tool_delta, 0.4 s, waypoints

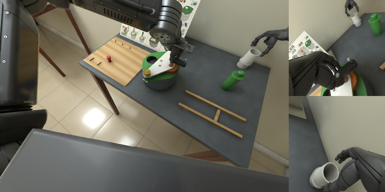R 553 376 478, 0 100 0, -3 0 100, 63, tips 13 2 104, 20 77 106, 5 77 105, -9 33 55, -18 33 50. L 118 328 362, 0 100 0, -60 0 -80, 19, tips 13 -24 104, 20 -56 105, 5 -56 105, -8 -34 48, -18 -34 43. Base. Head 10 60. Camera 487, 0 87 50, 100 0 0

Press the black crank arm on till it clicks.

R500500501500500500501t500500500i501500500m500500500r500500500l500500500 L500500502500500500503t500502500i500499500m500499500r500500500l500500500 B500500500
